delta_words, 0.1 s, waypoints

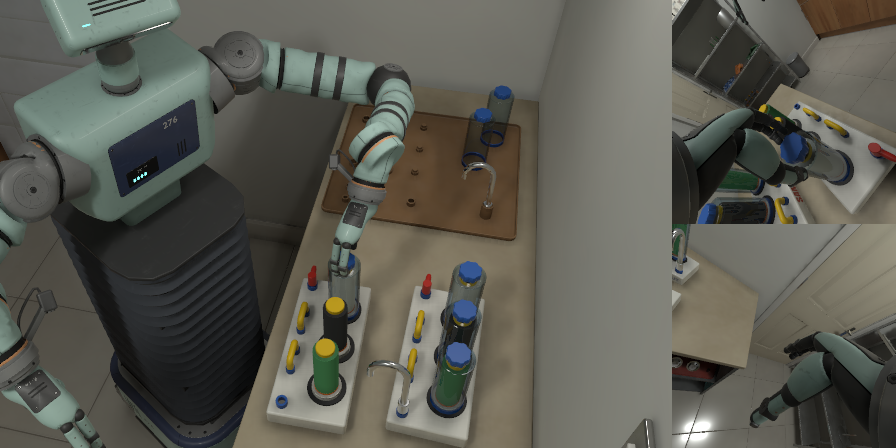R -328 779 355, 0 100 0, 74 0 -67, 81, tips 13 -10 103, 18 89 104, 3 90 105. L 18 891 728, 0 100 0, 38 0 93, 49, tips 13 -10 105, 18 -75 105, 3 -68 105. Base. Camera 1906, 0 74 67, 100 0 0

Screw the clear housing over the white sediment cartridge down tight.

R right 1 tipaway 0 L right 2 tipaway 0 close 3i499506500m500500500 B500500500
